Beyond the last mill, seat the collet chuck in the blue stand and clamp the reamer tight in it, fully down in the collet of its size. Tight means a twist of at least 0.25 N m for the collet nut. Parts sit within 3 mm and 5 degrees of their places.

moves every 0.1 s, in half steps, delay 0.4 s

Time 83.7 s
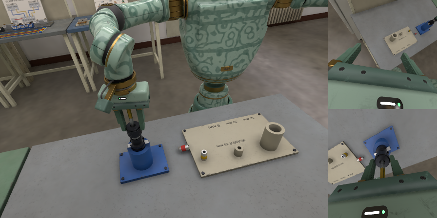C538 R472589341498600500401498511040e453535411 L627538388467573440412498547110e693546446

R497502500499610501500
R497502500499612501500
R497502500500612500500e501520501
R497502500499612499500
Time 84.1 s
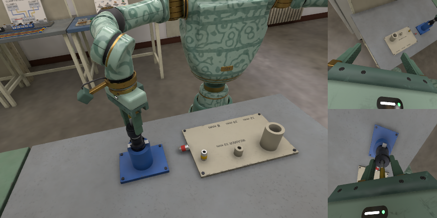C538 R472589341498600500439499579040e453537411 L627538388467573441412498547110e693546446

R497502503499610501500
R497502503499610501500
R497502503499602501500
R497502503500566500500
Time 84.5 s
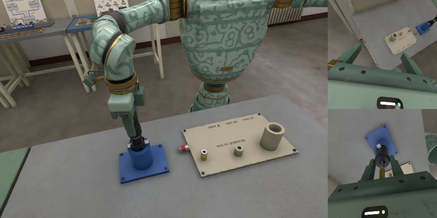C538 R472589341498600500515500599040e454540411 L627538388467573441412498547110e693546446

R499502501500528500500
hold
hold
R500502500500514500500
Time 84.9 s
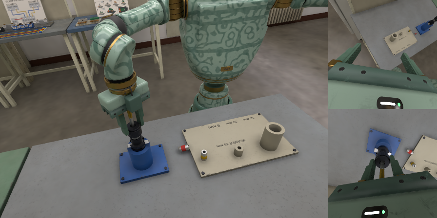C538 R472589341498600500578502563038e454543411 L627538388467573441412498547110e693546446

R500502500500526500500
R500502500500522500500
hold
R500502500500504500500
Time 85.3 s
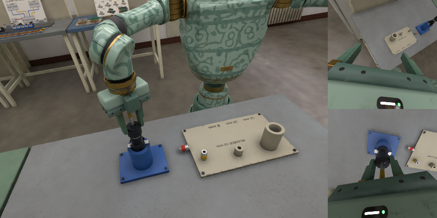C538 R472589341498600500581501558039e454543411 L627538388467573441412498547110e693546446

hold
R500502500500504500524
hold
hold
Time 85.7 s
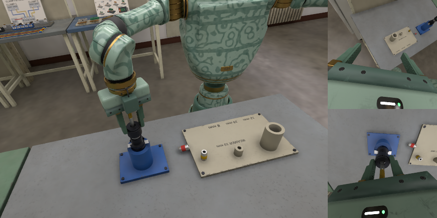C538 R472589341498600500587502549039e454543411 L627538388467573441412498547110e693546446

hold
R500492500
R500470500
R500442500500498500500
R501412501500496500500
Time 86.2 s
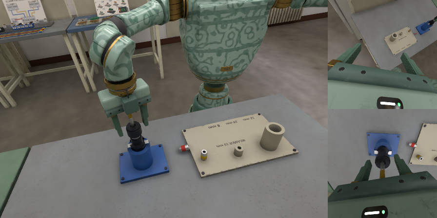C538 R472589341498600500588502547063e454544411 L627538388467573441412498547110e693546446

R506396503500494500500
R514400505501484501500
R524422509503472503500
R541464514503466503500
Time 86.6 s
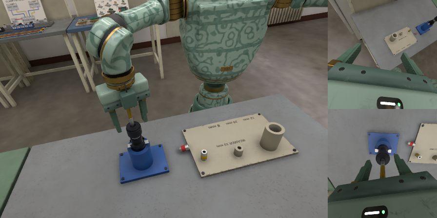C538 R472583341498600500588502548063e454540410 L627538388467573441412498547110e693546446

R554506518503466503500e503492500
R557540518504464501500e501516496
R554556518504462501482e499528499
R550566517503462503500
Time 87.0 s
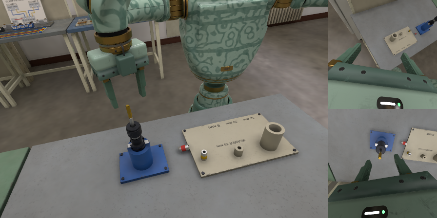C538 R475564342497600500582502557063e457528409 L627538388467573440412498547110e693546446

R547566517501462501500
R544572517501462501500
R541574514503462503500
R540574513502462504500
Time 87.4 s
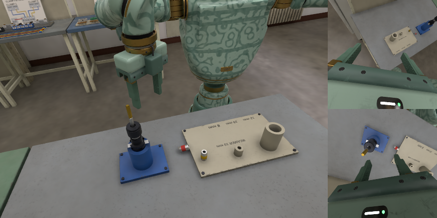C538 R486570345495600502564502577055e457531408 L627538388467573441412498547110e693546445

R537574513500462503500
R534576513500462503500
R533576512502462504500
R533580512502464504500
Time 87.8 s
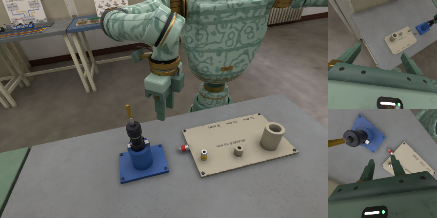C538 R495585349492600502540501592045e458538407 L627538388467573441412498547110e693546446

R529582510500468503500
R516572507500480500500
R504556504500490500500
R500532503
